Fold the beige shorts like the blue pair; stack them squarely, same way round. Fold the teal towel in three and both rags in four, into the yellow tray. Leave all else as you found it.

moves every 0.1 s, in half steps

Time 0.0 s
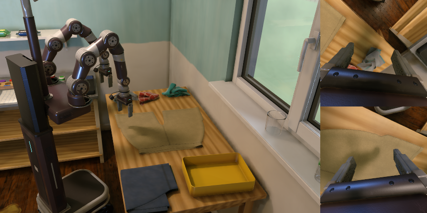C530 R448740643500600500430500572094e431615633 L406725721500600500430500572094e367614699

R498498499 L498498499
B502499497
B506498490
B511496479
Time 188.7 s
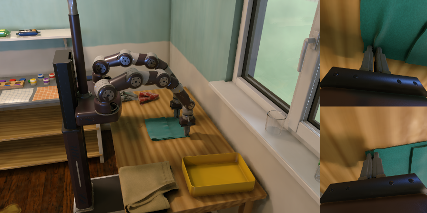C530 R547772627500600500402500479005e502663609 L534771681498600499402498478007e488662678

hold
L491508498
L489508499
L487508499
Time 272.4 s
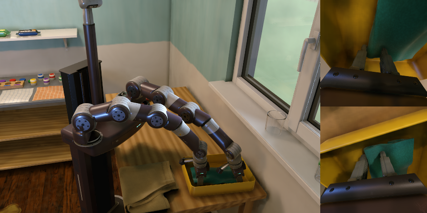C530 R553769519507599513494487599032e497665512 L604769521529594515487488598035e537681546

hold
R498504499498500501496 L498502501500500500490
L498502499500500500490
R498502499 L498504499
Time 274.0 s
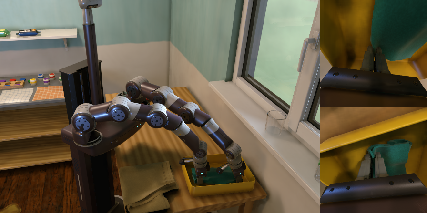C530 R553769519508599513494488599012e497665512 L604768520530594515487488598008e537681546

R495506497 L498504501500500500497
R495504497501500502494
hold
R495506497 L498504499
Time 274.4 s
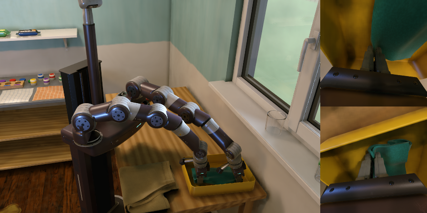C530 R553769518508599513494487599012e497665512 L604768520529594515487488598009e537681546

hold
hold
hold
R496500499 L498498501
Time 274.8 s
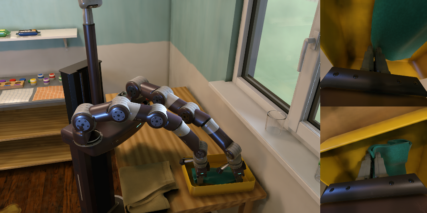C530 R553769518508599513494487599012e497665512 L604768520530594515487488598009e537681546

R496496499 L498494501
R496490499 L498488501
R494482500 L499480502
R494476500 L497474505
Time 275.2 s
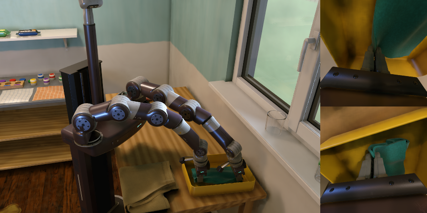C530 R553766518508599513494488599009e497662512 L604765520529594515487488598007e537677546

R496472501 L497468505
R496470501500500500495 L497466503
R496468501 L497468503
R494470502 L497470505
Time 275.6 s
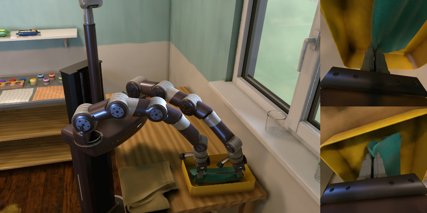C530 R553760519508599512494488599009e496657512 L604759521530594515487489599007e537669546

R496470501 L496470507
R496470501 L496470507
R497470503 L498470507
R497474503 L498472507
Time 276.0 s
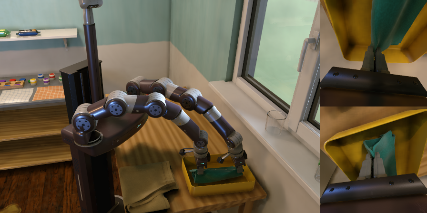C530 R553754519508599512494488599009e495652513 L604753523530594515487489599007e537663547

R496476501 L496476507
R498482501 L497482505
R498488501 L497488503
R498492501 L498492501
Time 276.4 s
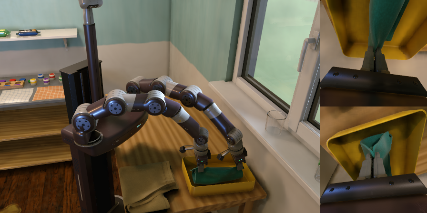C530 R553751519508599512494488599009e494649513 L603750524529594515487488599007e537659548

hold
hold
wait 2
R496492499500498500500 L496492501
R496486499 L495486504
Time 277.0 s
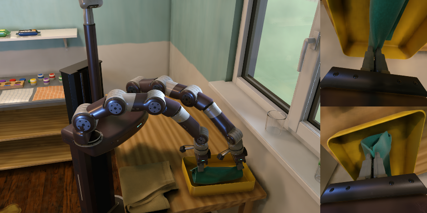C530 R553750519508599512493488599009e494648513 L603749524529594515487488599007e537658548

R494480500500498500500 L493480506
R492478502500496500500 L492476509499500498500
R493474504 L491474511
R495470505500496500500 L493470512501502498500
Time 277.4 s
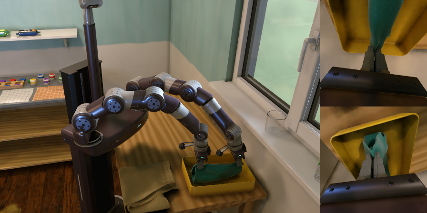C530 R552746520508599512492489599009e493645513 L602745525530594514487489599007e536652549

R494470508 L494470516499502498500
R495470512 L493472519
R494470516498500501500 L493472521498498501500
R494472523496498501500 L494472524498498501500
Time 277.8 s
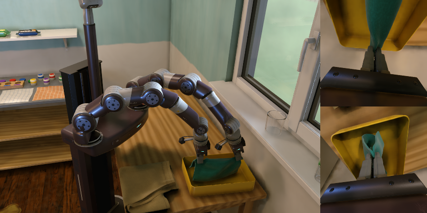C530 R552739522507599511491490599009e491640515 L602739529531594513488490599007e535645552

R493478527 L494476524498500499500
R493482527498500499500 L495480526496500499500
R493488527496500499500 L493488527496500499500
R493494527 L493494527
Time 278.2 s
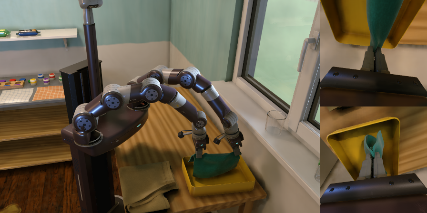C530 R551736528508599508490493599009e490637519 L601736535532594510488494599007e535638556

R493496527496500499500 L495496526498500499500
R493498527496500499500 L495498526496500499500
R492498529496498499500 L494496529494500500500
R492498531496498499500 L494496531
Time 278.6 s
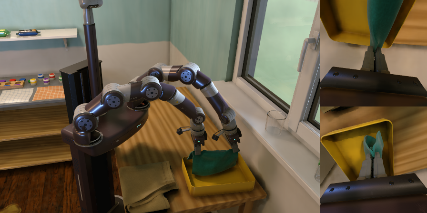C530 R550736536508600505490496599008e489637524 L600736542532595506488497599007e535635560

R492498529496500499500 L494498529496500499500
R492498523496500499500 L494498524
R495498518 L495496518
R495498512498500501500 L496496514498500501500
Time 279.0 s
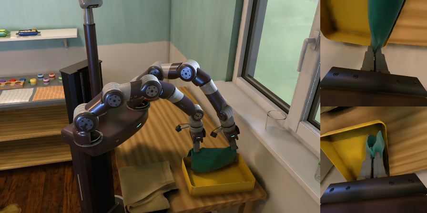C530 R550736541508600502490499599008e489637528 L599735547532595505488499599007e535632564

R495498505
hold
hold
hold
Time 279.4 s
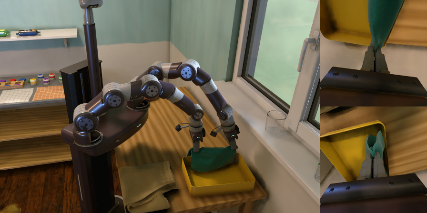C530 R550736541508600502490499599008e489637528 L599736547532595504488500599007e535632565

L498498501
hold
hold
hold
hold
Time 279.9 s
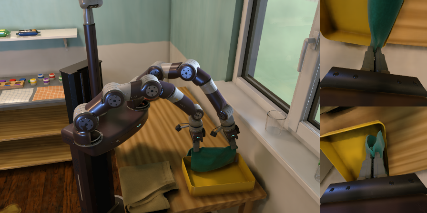C530 R550736541508600502490499599008e489637528 L599736548532595504488500599007e535632565

hold
hold
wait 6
R499500496 L498500494
R499502490502500499500 L499502490501498498500
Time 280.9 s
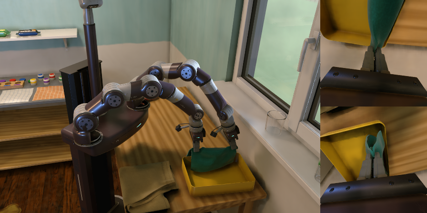C530 R550736541508600502490499599008e489638528 L599736547532595504488500599007e535632564

R499506484 L499506484504498499500
R500510479502500499500 L500510479504500499500
R502512477504500499500 L502514477504500499500
R501516475504500499500 L503516474504500499500
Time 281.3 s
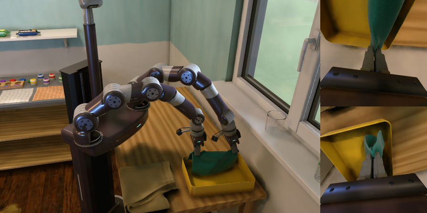C530 R551739536508600505490496599008e490639525 L600739542532594507487496599007e535636561

R501518473 L501520475504500499500
R501520473502500499500 L501520473
R501520475504500499500 L501520475502500499500
R501522475504500501500 L501522475504500499500
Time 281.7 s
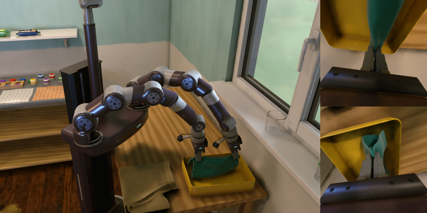C530 R551743531508599507490494599008e491642521 L601743537532594509487495599007e536642557

R499524475 L501522475
R501524475504500499500 L501522475502500499500
R499524475 L502524477504500499500
R499522475504500499500 L500524477
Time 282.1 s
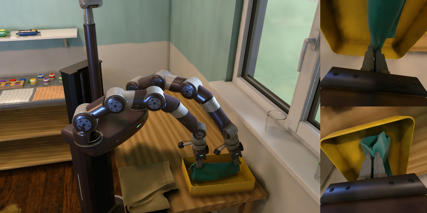C530 R552750525508599509490491599008e493646517 L602750531532594512487491599007e537650552

R500524477504500501500 L500524477504500499500
R502522477 L502522479504500499500
R502524477504500501500 L502524477504502499500
R502524479 L500524477503502497500
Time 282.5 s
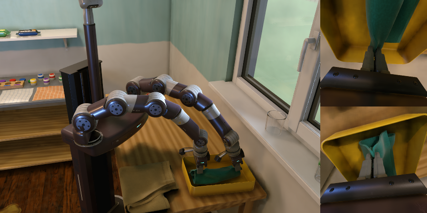C530 R553755520507599512490488599008e495652514 L602756526532594515488489599007e537659549

R500526479504500499500 L500524479503500497500
R500524479504500499500 L500524479504500499500
R500524479 L501526481503500497500
R500526479502500499500 L501524481
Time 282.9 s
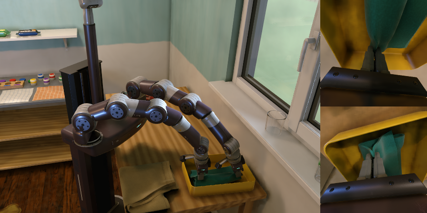C530 R553761516507599514490487599008e496658510 L603761522533593517487487598007e537668546

R499524484 L499520484
R500520485 L498518486501502498500
R497516490 L499512490
R498510492 L498508494
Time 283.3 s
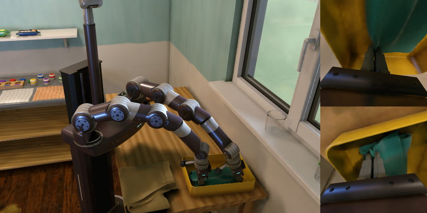C530 R553766513507599515490486599008e496662508 L603765519534592517488486598007e536676544

L497504497499500498500
hold
hold
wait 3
R498500501500500500504 L499498502
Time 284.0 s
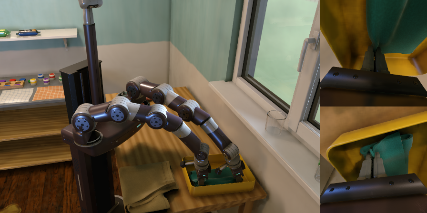C530 R554766512507599514490486599008e496663508 L603766518535592517488487598007e535676544

R496500501500502500514 L499498504502500499507
R497500503500502500506 L497498505
R497500505500500500503 L497498505500500500512
R497500505 L497496505
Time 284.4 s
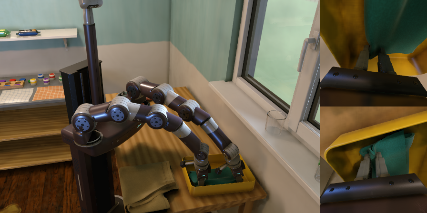C530 R553767513507599514491486599025e496663508 L603766519534592517488486598026e536676544

R497500505500500500510 L495496505500500500508
R497500505 L495496505
R497500505502500499508 L495496505500500500509
R495500505 L496496507
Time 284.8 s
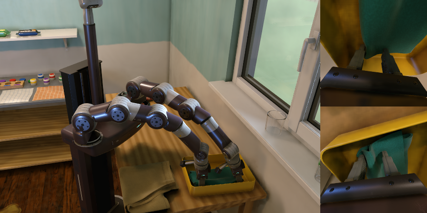C530 R553767514507599514491486599043e497664509 L603766520534592517488486598043e536675545

R497500505500500500507 L496498507500500500506
R497500505 L497498505
R497500505 L497498503500500500503
L497498503
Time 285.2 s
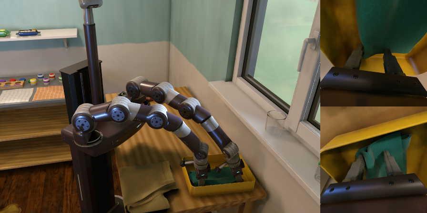C530 R553768515507599515491486599050e497664509 L603766522534592517488486598052e536674545

R497498503 L497496503
hold
R498498501499500498505 L496498501
hold
